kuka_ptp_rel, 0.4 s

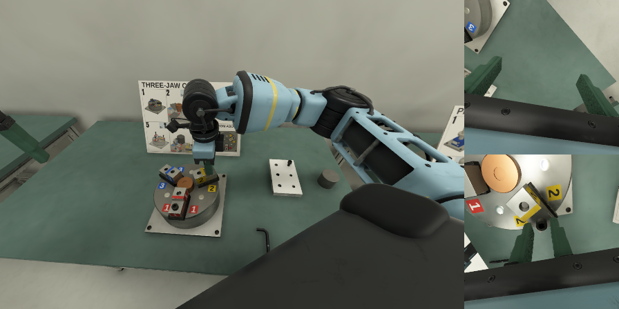R joints 114 29 -81 103 -92 97 10, 488 -106 144, 0 0 -100, 89 -45 0, 25. L joints 137 44 -87 93 106 -106 51, 514 252 303, -1 0 -100, 0 100 0, 110. Torso joints 399. Base. Head -26 46. Camera 189 -35 504, 63 -30 -72, -44 -90 0

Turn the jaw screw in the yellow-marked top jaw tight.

R: PTP_REL {A1 -0.72, A2 0.11, A3 -0.44, A4 0.35, A5 -1.00, A6 -0.60, A7 -40.88}
